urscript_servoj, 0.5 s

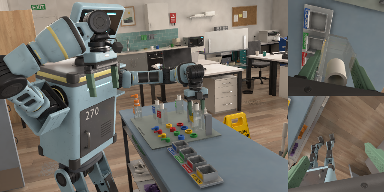R joints 146 50 -96 101 -55 111 -124, 361 -269 1335, 0 0 -100, 0 -100 0, 110. L joints 91 50 -71 98 -94 103 -1, 476 295 1078, -1 0 -100, 73 68 -1, 55. Torso joints 506. Base. Camera 886 -922 1515, -49 84 -25, 87 48 -9
servoj([2.5412, 0.8702, -1.6838, 1.7599, -0.9599, 1.9437, -2.1606]) # right
rq_move(0) # right
servoj([1.5881, 0.8795, -1.2326, 1.7086, -1.6416, 1.7993, -0.0123]) # left
rq_move(127) # left
set_torso([0.506])
set_base([0.000, 0.000, 0.0000])

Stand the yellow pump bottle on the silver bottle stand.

servoj([2.5453, 0.8709, -1.6815, 1.7602, -0.9581, 1.9456, -2.1592]) # right
servoj([1.6339, 0.5206, -1.3092, 1.4133, -1.7031, 1.7565, 0.0626]) # left
rq_move(149) # left
set_torso([0.505])
set_base([0.000, 0.000, -0.0001])
